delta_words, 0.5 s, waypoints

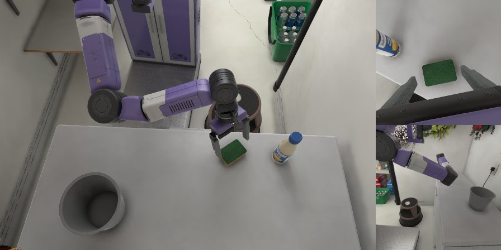R 125 816 329, 19 94 -28, -83 0 -56, 108. Camera 1666, -3 89 45, 100 4 0

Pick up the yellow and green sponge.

R right 4 down 34 near 6 tipaway 0
